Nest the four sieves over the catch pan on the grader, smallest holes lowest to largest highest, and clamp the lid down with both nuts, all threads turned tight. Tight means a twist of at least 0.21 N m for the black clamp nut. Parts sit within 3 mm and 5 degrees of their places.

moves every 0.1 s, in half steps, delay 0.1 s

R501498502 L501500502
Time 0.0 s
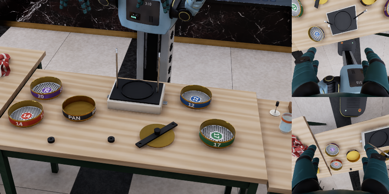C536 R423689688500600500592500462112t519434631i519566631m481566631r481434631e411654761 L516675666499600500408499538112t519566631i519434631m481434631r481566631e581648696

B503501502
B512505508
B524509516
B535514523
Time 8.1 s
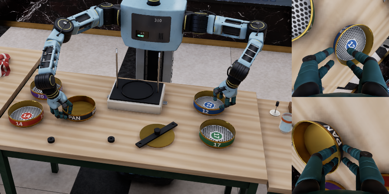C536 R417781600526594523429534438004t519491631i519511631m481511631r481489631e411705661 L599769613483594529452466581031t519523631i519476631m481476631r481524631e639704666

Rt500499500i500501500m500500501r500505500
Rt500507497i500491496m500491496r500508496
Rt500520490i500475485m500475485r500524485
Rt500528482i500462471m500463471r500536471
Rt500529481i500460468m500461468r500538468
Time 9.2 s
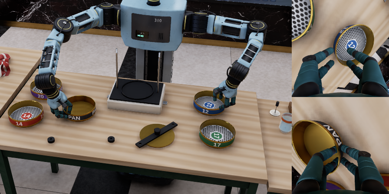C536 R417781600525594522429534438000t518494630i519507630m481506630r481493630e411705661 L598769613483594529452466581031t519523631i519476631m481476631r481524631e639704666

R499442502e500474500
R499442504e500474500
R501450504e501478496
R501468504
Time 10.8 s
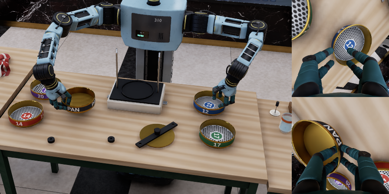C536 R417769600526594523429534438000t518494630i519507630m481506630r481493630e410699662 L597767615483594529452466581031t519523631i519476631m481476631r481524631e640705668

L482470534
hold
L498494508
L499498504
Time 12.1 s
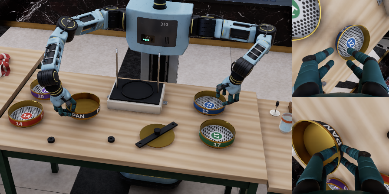C536 R424769589526594523429534439000t518494630i519507630m481506630r481493630e419699649 L601761610483594530452465581031t519523631i519476631m481476631r481524631e649705658

hold
hold
hold
Rt501527482r499539466
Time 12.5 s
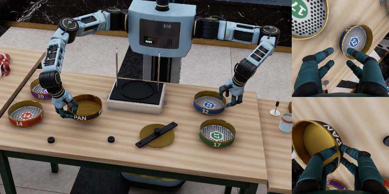C536 R426768585526594522429534438000t518494630i519507630m481506630r481494630e420698647 L603761606483594529452466581031t519523631i519476631m481476631r481524631e651706656

hold
hold
hold
hold
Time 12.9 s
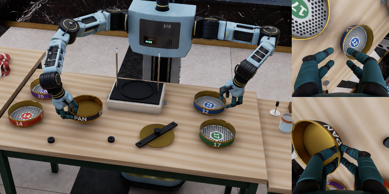C536 R427769584526594523429534439000t518494630i519507630m481506630r481494630e420699646 L604761605483594530452465581031t519523631i519476631m481476631r481524631e651705655

hold
hold
hold
hold
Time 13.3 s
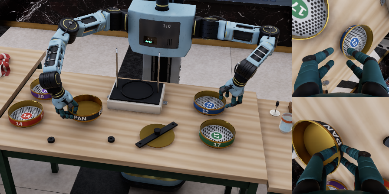C536 R427769585526594523429534439000t518494630i519507630m481506630r481494630e420699646 L603761605483594530452466581031t519523631i519476631m481476631r481524631e651705655

R499492504 L499494502
R499482502e503486497 L499484502e499484498
R499466502e503470497 L499466502e499466498
R501448502e503452497 L501450502e499450498
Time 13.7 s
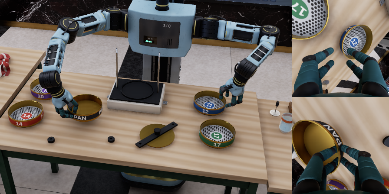C536 R427767584526594523429534439000t518494630i519507630m481506630r481494630e420698647 L603760605483594530452466581031t519523631i519476631m481476631r481524631e651705655

R501434504e502444499 L501436502e499444498
R501432504e502444499 L501434502e499444498
R499438502e503446497 L499438502e499444496
R499442502e503448497 L499442502e499444496
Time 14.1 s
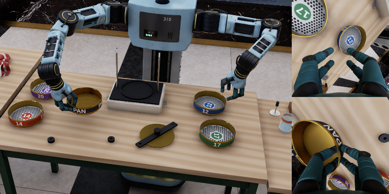C536 R427757585526594523429534439000t518494630i519507630m481506630r481494630e420689647 L603750605483594530452466581031t519523631i519476631m481476631r481524631e651697656

R501442502e503446497 L499444502e499444496
R501442502e503448497 L499444502e499444496
R501442502i499462470m499463470r499539465e503448497 L499446504e499444498
R501444504e503448497 L499446504e499444498
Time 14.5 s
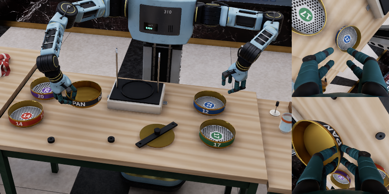C536 R427748584526594523429534438000t518494630i519507630m481506630r481494630e420680647 L603740605483594530452466581031t519523631i519476631m481476631r481524631e651687655

R499450504e504450495 L499452502e499444496
R499464504e504460495 L501466502e499454496
hold
hold
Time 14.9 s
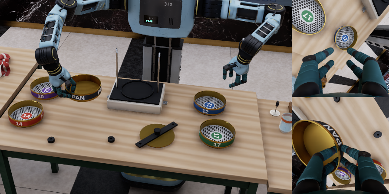C536 R427740585526594523429534438000t518494630i519507630m481506630r481494630e420671647 L603733605483594530452466581031t519523631i519476631m481476631r481524631e651678655

R501496502
hold
hold
hold
B499497500
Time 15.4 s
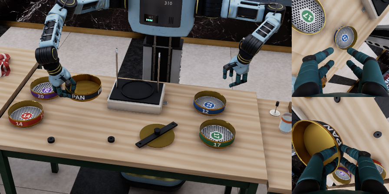C536 R427740584526594523429534439000t518494630i519507630m481506630r481494630e420670647 L603733605483594530452466581031t519523631i519476631m481476631r481524631e651677655

B497487500
B493472500
B489458499
B487451499
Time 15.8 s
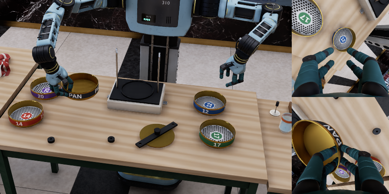C536 R424740586525594523429534439000t518494630i519507630m481506630r481494630e415670649 L600734607482594530452465581031t519523631i519476631m481476631r481524631e646677658

B488453499
B491464500
B495481500
Ri499462471m499463471r499539464
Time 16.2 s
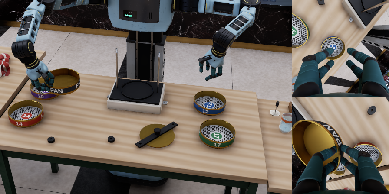C536 R402741596526594522429535439000t518494630i519507630m481506630r481494630e397670657 L579732616484594529452466581031t519523631i519476631m481476631r481524631e628677665

hold
hold
hold
hold
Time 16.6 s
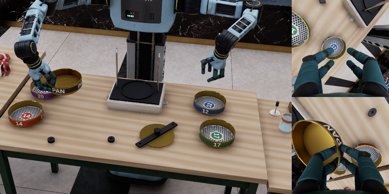C536 R404740595525594523429534439000t518494630i519507630m481506630r481494630e396670657 L581733615482594530452465581031t519523631i519476631m481476631r481524631e627677666

hold
hold
hold
hold
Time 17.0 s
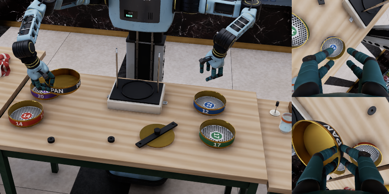C536 R403740596526594523429534439000t518494630i519507630m481507630r481494630e396670658 L579733616483594530452466581031t519523631i519476631m481476631r481524631e627677666

hold
hold
R503474505 L508516500
R512450508 L521536500
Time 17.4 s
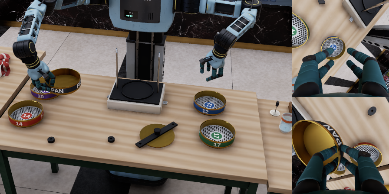C536 R403740595526594523429534439000t518494630i519507630m481507630r481494630e396670658 L580733616483594530452466581031t519523631i519476631m481476631r481524631e627677666

R535420517 L538566497
R559404526 L552586494
R581400536e486446533 L560602495
R598406542e491448531 L562608493
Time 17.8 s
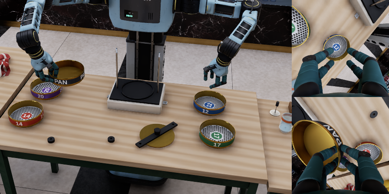C536 R408730597526594522429534439000t518494630i519507630m481507630r481494630e394665661 L585742615483594530452465581031t519523631i519476631m481476631r481524631e627678667

R609418547e495456526 L561610493
R617428549e498464522 L556606494
R618438552e504464514 L543588496
R622442553501500496500 L530566498
